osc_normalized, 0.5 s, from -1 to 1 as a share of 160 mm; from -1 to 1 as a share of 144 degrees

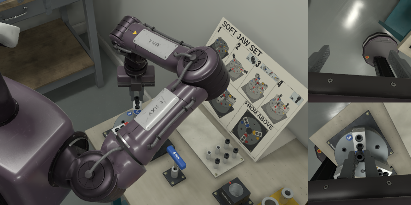R 460 -62 1039, 0 0 -100, 54 -84 0, 16. L 495 347 1214, 0 0 -100, 0 -100 0, 110. Base. Camera -191 -500 1973, 55 31 -78, 51 -86 1

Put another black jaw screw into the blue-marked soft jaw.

[0.000, -0.003, -0.172, 0.000, 0.000, 0.000, 1.00, 0.000, 0.000, 0.000, 0.000, 0.000, 0.000, -1.00, 0.000, 0.000, 0.000]
